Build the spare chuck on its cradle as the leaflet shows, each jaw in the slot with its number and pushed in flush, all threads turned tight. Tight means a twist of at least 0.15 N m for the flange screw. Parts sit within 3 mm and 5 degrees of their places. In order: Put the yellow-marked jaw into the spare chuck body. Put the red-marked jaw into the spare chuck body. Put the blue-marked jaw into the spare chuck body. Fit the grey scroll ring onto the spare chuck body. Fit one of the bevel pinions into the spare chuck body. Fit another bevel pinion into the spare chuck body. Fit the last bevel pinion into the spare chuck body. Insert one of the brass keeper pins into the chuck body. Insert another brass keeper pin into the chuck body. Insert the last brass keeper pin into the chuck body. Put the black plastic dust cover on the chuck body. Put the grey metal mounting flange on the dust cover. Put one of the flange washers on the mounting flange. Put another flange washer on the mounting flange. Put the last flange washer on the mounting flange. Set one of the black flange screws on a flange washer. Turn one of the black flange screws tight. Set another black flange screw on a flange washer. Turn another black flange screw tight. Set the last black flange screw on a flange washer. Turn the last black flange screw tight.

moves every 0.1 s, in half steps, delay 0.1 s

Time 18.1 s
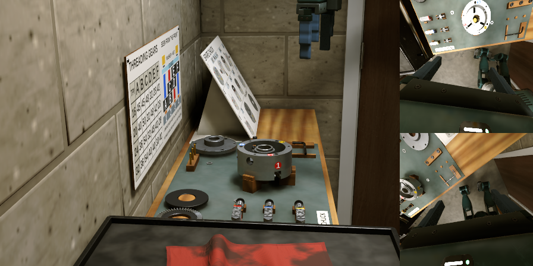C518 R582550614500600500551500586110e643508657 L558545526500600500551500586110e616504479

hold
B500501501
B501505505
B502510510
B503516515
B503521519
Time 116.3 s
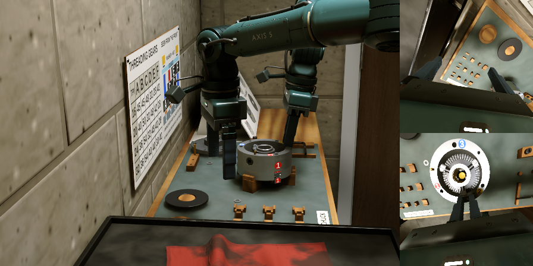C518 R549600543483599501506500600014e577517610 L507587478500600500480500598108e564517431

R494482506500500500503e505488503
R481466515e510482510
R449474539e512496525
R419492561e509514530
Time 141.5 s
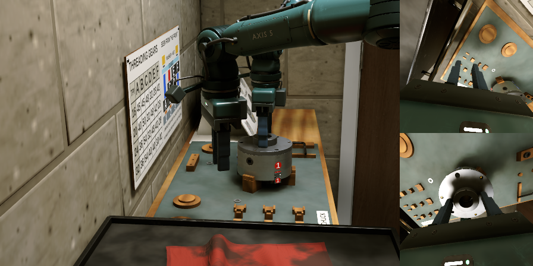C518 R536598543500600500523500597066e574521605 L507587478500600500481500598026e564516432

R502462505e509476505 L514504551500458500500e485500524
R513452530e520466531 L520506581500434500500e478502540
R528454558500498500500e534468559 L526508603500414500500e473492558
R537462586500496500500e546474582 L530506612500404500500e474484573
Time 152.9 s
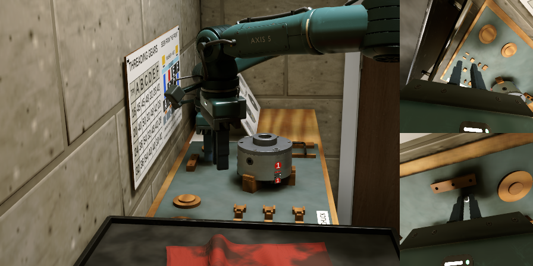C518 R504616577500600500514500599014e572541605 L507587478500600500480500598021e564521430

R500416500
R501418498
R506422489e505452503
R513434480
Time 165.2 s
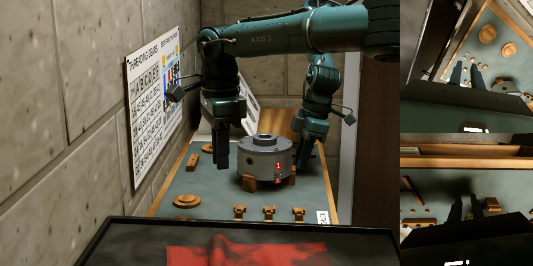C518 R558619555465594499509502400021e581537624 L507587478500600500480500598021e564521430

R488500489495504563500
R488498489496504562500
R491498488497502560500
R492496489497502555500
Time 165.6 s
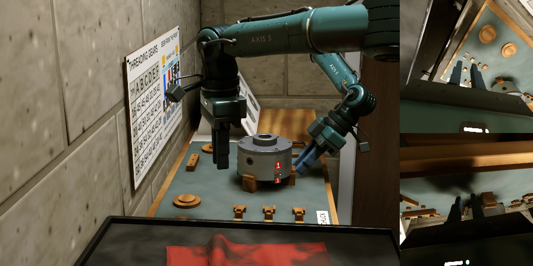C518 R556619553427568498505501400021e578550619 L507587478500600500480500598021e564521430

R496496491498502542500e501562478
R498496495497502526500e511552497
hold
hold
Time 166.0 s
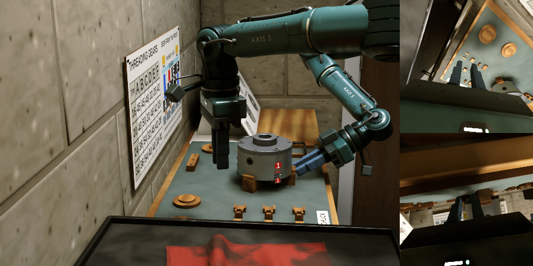C518 R555618551412547497503500400021e579560616 L507587478500600500480500598021e564521430

R498500499502500501500
hold
hold
hold
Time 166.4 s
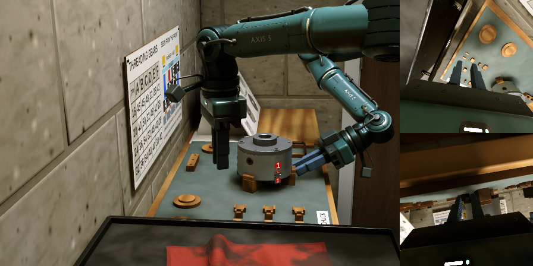C518 R555618551411546498503500400021e579560616 L507587478500600500480500598021e564521430

R495502502e506506510
R488504501e510512515
R481504501e510510515
R477504501e508504511
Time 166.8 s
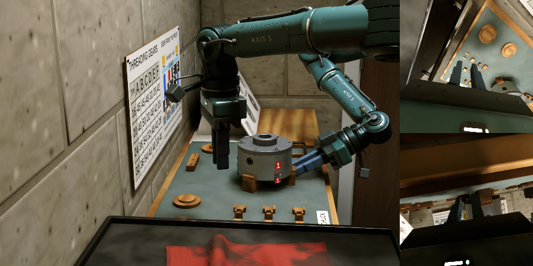C518 R553619551411546498503500400021e580562618 L507587478500600500480500598021e564521430

R477506501e504500509
R482508499
R491506500
R497504501
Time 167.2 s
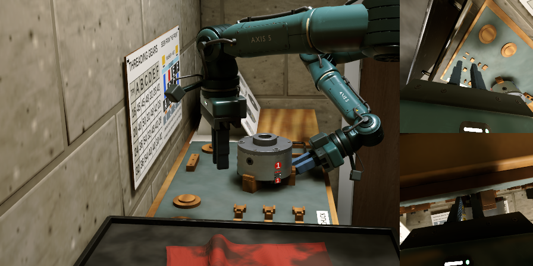C518 R549620551411546498503500400021e581562619 L507587478500600500480500598021e564521430

hold
hold
R497504501
hold
R495502502
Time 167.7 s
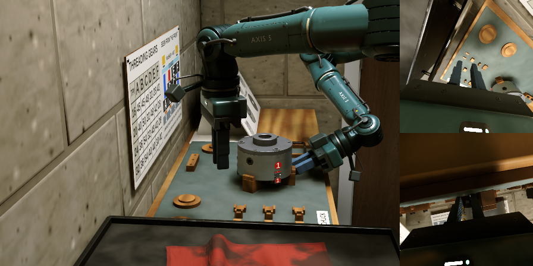C518 R548620551411546498503500400021e581562619 L507587478500600500480500598021e564521430

R493502501
R493502501
R495502502
hold
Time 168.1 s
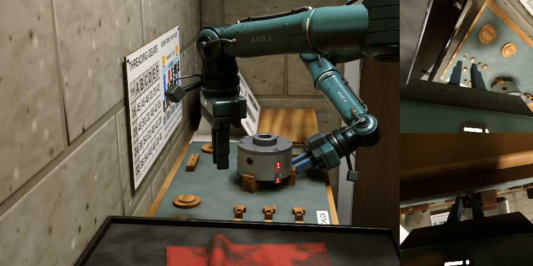C518 R547620551411546498503500400021e581561619 L507587478500600500480500598021e564521430

hold
R500502500500500500491
hold
hold
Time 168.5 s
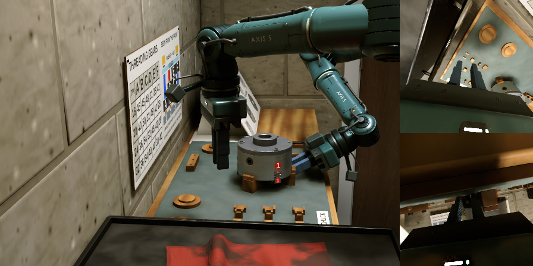C518 R547620551411546498503500400015e581561619 L507587478500600500480500598021e564521430

hold
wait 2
R504500500
R511500501
R516496504500498500500
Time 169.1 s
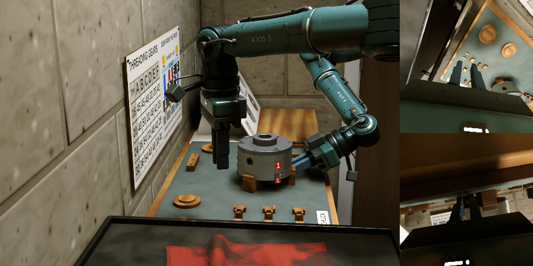C518 R548620552411546497503500400015e581562619 L507587478500600500480500598021e564521430

R520490504500496500500
R524478506501488498500e515490531
R522468510501480498500e529484555
R514452512498470499500e547464580
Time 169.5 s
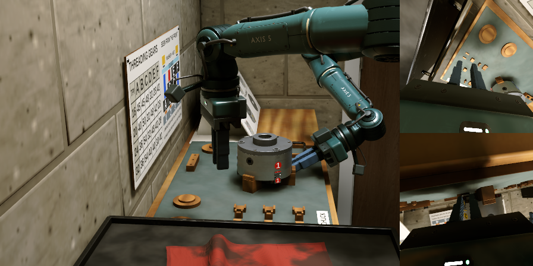C518 R552616553412547490511500401015e584560626 L507587478500600500480500598021e564521430

R505436512498460499500e567446598
R498426512500454500500e581428598
R494426511500452500500e583416582
R486436504500456500500e575428563
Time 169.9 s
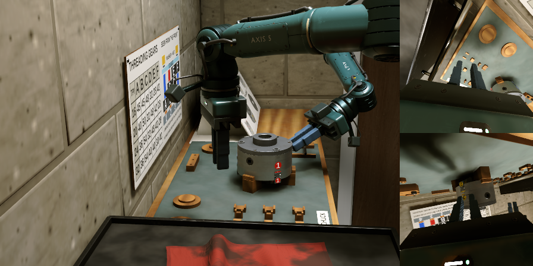C518 R552600556420546462543501410015e600545646 L507587478500600500480500598021e564521430

R479454497498464499500e553454536 Le500500500
R466470491498472499500e521470511
R462484486498480499500e496480495
R469494486500488500500e483486489
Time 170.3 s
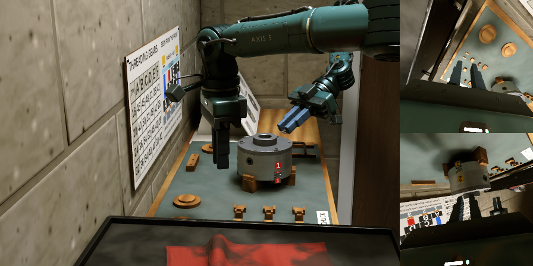C518 R546593555430546446561500421014e606537650 L507587478500600500480500598021e564520430

R481500490499494502500e486492492
R491502495e493500496
Re496498498
hold
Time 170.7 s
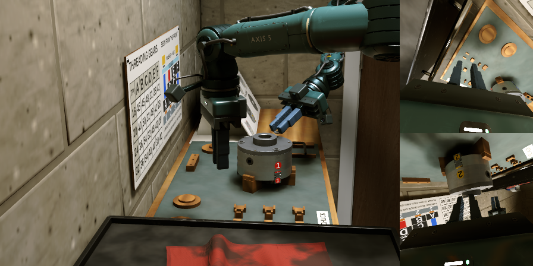C518 R543593553431546443564500423014e604536648 L507587478500600500480500598021e564520430

hold
hold
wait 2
R499504497
R497510496
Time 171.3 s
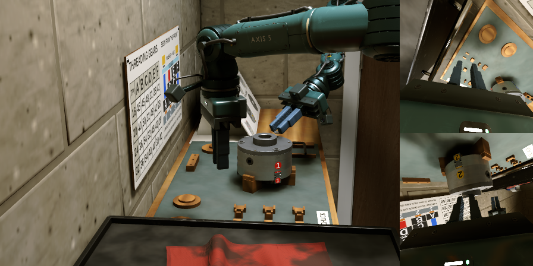C518 R543594553431546444563500423014e604536648 L507587478500600500480500598021e564520430

R496510498
R498508499
hold
R500502500501500498507
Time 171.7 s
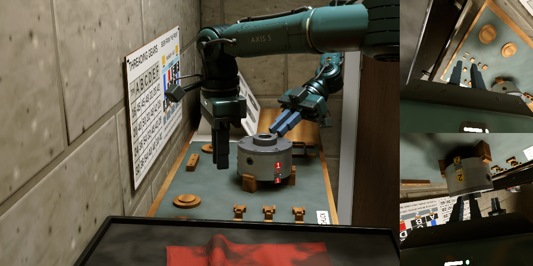C518 R543595552431546444563500423014e603537648 L507587478500600500480500598021e564520430

hold
hold
hold
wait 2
R500480500
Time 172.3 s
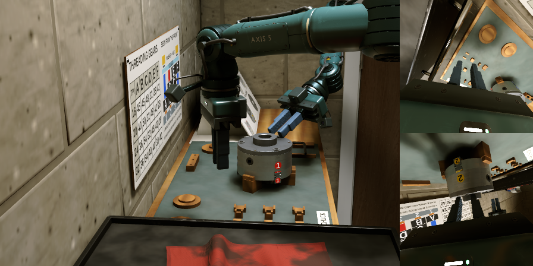C518 R543595552432546444564500423021e603537648 L507587478500600500480500598021e564520430

R499460502500504500503
R494456511503522495500
R490464522506544489500
R485480535508570481500
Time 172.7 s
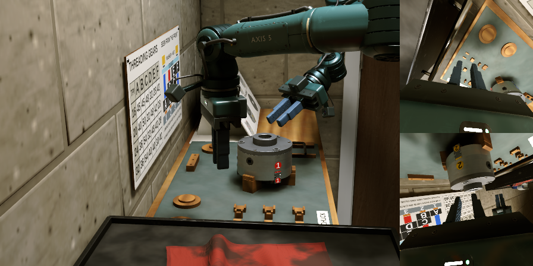C518 R542587555425550457550499413024e601528645 L507587478500600500480500598021e564520430

R486498547509590475500
R491506550506598472500
R494506549499600472500
R498506546494600474500 L500500500
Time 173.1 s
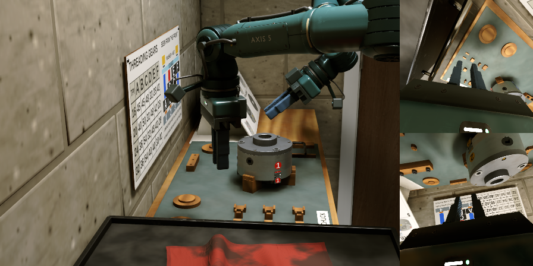C518 R539587565427567513482499402024e586523629 L507587478500600500480500598021e564520430

R501506544489600474500
R504506539484600475500
R504506534479600480500e482502470
R503506531476598485500e490488476
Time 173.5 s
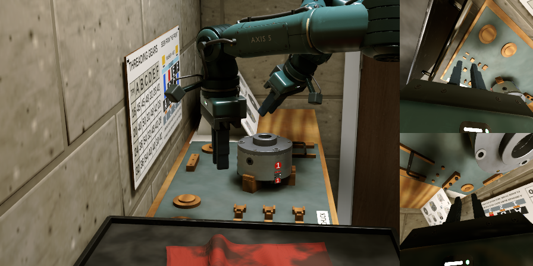C518 R539589574466581547419500441024e579526619 L507587478500600500480500598021e564521430

R503502529474598488500e499484490
R502502526472598494500e503498506
R499504522472598501500e507514520
R497504521472598505500e512520529
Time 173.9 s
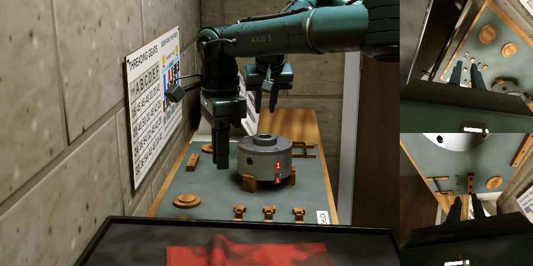C518 R539589580505592540401500512024e579526620 L507587478500600500480500598021e564520430

R494504519474596511500e518520537
R491502520475596516500e525518546
R489504521479596518500e532512549
R486502522483596523500
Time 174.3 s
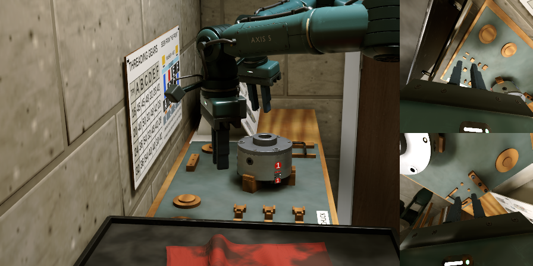C518 R537590585514599510442500582024e585529629 L507587478500600500480500598021e564520430

R484506521489592524500
R485516519493578521500
R490532515495560518500
R493548510499538511500
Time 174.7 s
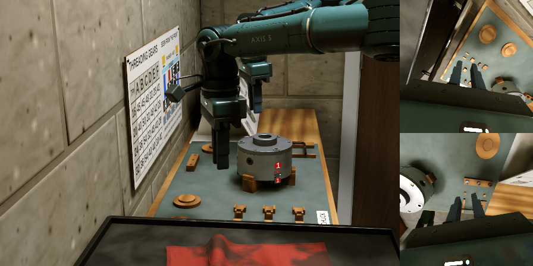C518 R534593588502600500488500599024e591532637 L507587478500600500480500598021e564520430

R497562505500518504500
R499568502501506503500
R499566502
R500548500
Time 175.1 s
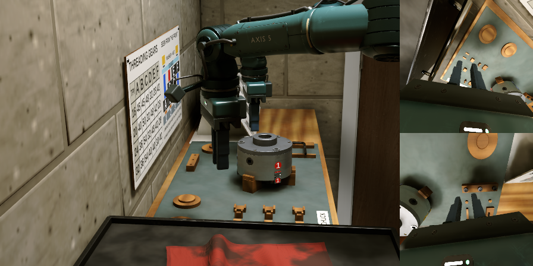C518 R534607589500600500497500600024e591539637 L507587478500600500480500598021e564520430

R500530500
R500514500
hold
hold
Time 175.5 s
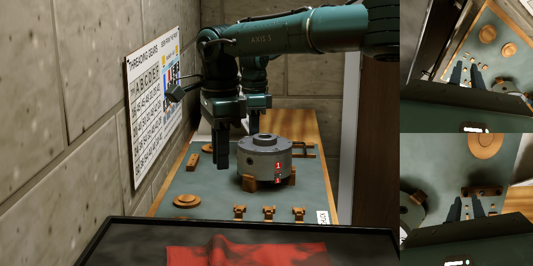C518 R534611589500600500497500600024e590541637 L507587478500600500480500598021e564520430

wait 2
R498506499
R498512499
R498520499
R498526499
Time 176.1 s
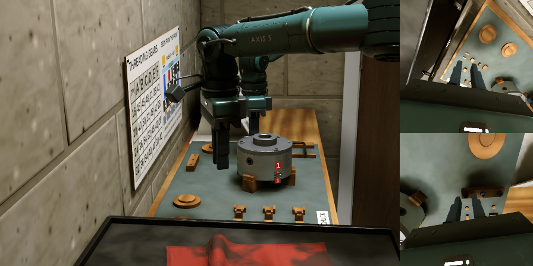C518 R534614589500600500497500600024e590542637 L507587478500600500480500598021e564520430

R498522499
R500514500
R500506500
hold
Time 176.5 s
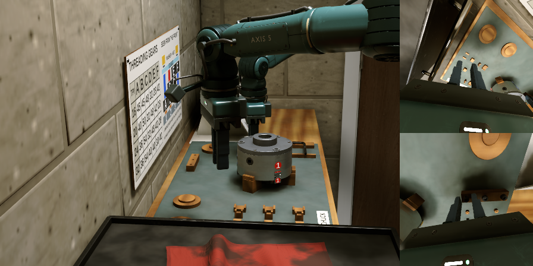C518 R534617589500600500497500600024e590544636 L507587478500600500480500598021e564520430

R500500500500500500476
hold
hold
hold
